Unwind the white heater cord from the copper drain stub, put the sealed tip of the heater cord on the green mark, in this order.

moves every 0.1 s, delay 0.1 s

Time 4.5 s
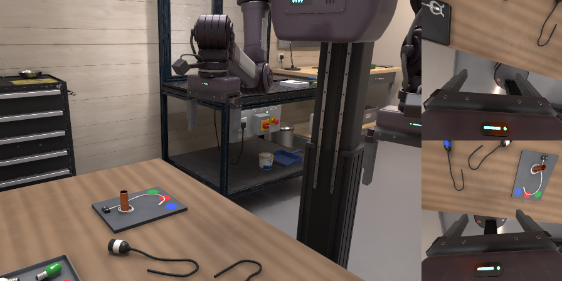C518 R500559435500600500427500568110e534536514 L576564374500600501426500568110e644466387

hold
hold
hold
hold
hold
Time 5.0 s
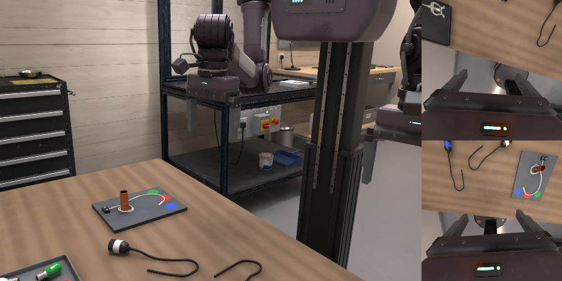C518 R500558436500600500427500568110e533536513 L576563375500600500426500568110e643466386

R500500500500500500460
R500499502500500500460
R500499503500500500460
hold
hold
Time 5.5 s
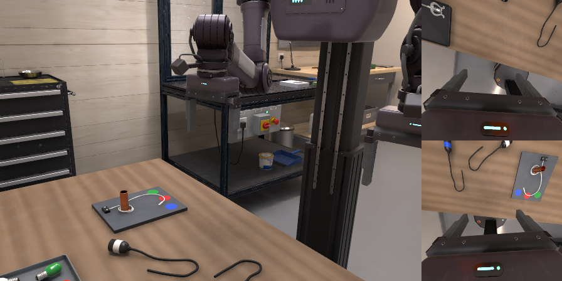C518 R500559435500600501427500568103e533536513 L576564374500600500426500568110e643466386

R500500501500500500460
R500499501500500500464
R500499502
hold
hold
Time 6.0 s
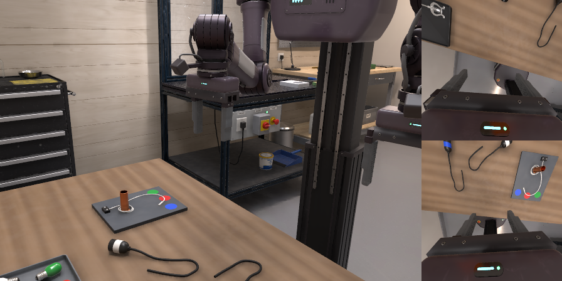C518 R500559435500600501427500568066e533536513 L576564374500600500426500568110e643466386

hold
hold
R488508505
R500499502
hold
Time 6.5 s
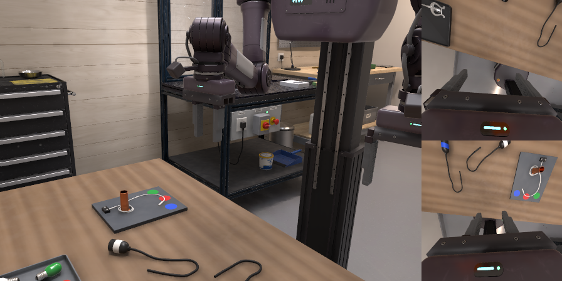C518 R498560436500600501427499568045e532536513 L576564374500600500426500568110e643466386

R504496500
hold
hold
R498501502500502500500
R489507505500512500500
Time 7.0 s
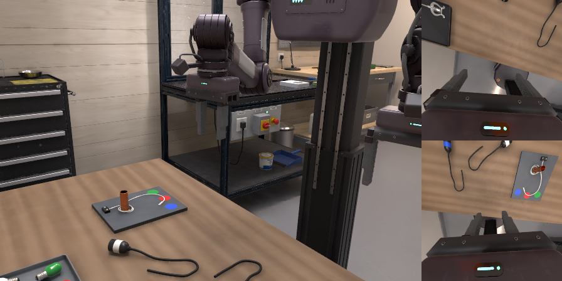C518 R500559435500600501427499568045e533536513 L576564374500600500426500568110e643466386

R480513509500523500500
R474516511499530500500
R472517511499532500500
R471518511500532501500
R471518510500533501500
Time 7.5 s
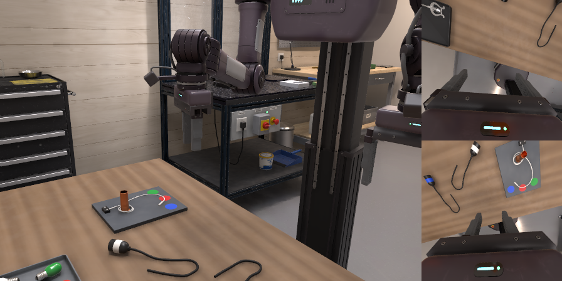C518 R488567439500600501468500595045e528537516 L576564374500600500426500568110e643466386

R471518511500533500500
R470519512499532500500
R470519511499532501500
R469519512500532501500
R467520512500532501500
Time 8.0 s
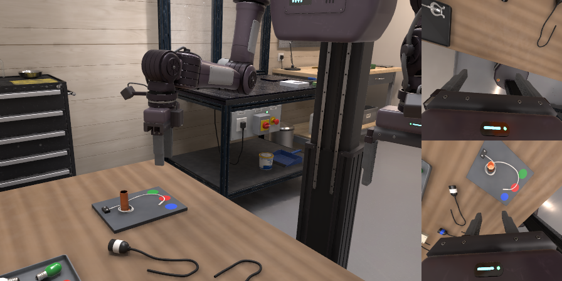C518 R471578445500600500530500595045e522537519 L576564374500600500426500568110e643466386

R467521512500532500500
R468520512499531500500
R470519511499529501500
R473517510500525501500
R478514509500521500500
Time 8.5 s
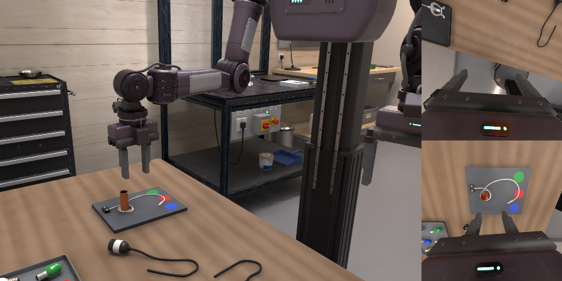C518 R453589450500600500579500562045e516535516 L576564374500600500426500568110e643466386

R483510507500516501500
R488507505500511501500
R494503504
R499500502500501500500
hold
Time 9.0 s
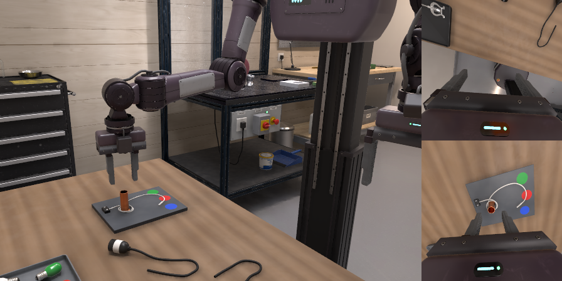C518 R446594453500600500590500543045e513534512 L576564374500600500426500568110e643466386

hold
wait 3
R500499502
R500499503
hold
hold
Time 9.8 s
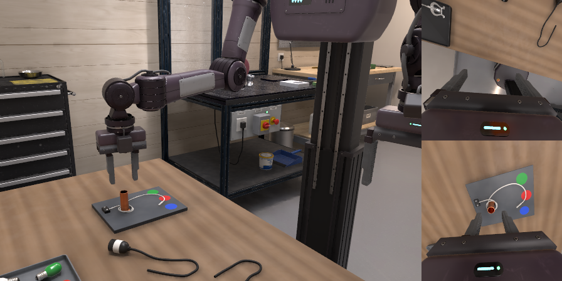C518 R446594453500600501590500543045e513534512 L576564374500600500426500568110e643466386

hold
R500512501
R499524502
R500529502
R500528501
R501525501
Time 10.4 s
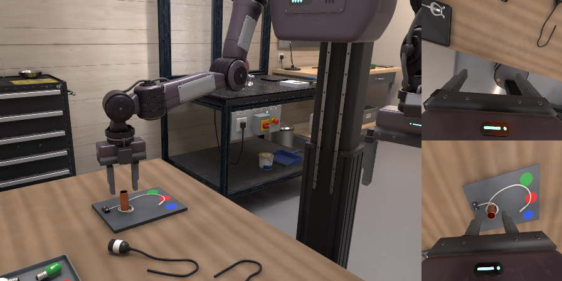C518 R446604453500600501590499543045e514533509 L576564374500600500426500568110e643466386

R501520501
R500515501
R500511502
R501506502
hold
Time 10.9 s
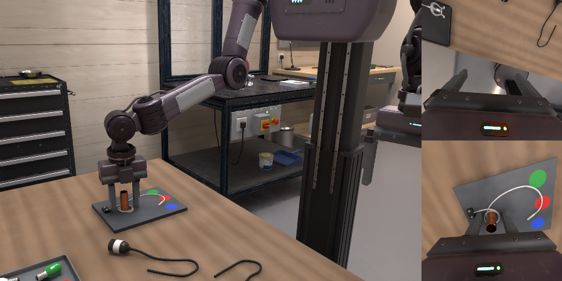C518 R446613453500600501590500543045e513532507 L576564374500600500426500568110e643466386

hold
R500501502500500500478
hold
hold
hold
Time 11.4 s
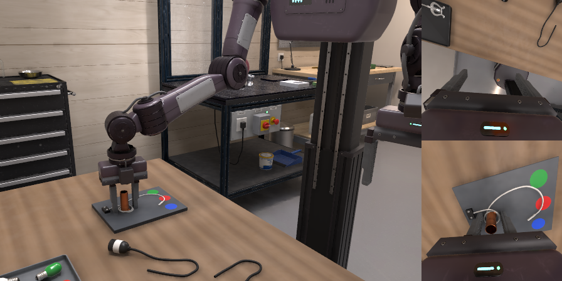C518 R446613453500600500590500543033e513532507 L576564374500600500426500568110e643466386

hold
hold
R501499502500495500500
R501496502500485500500
R502492502500478500500
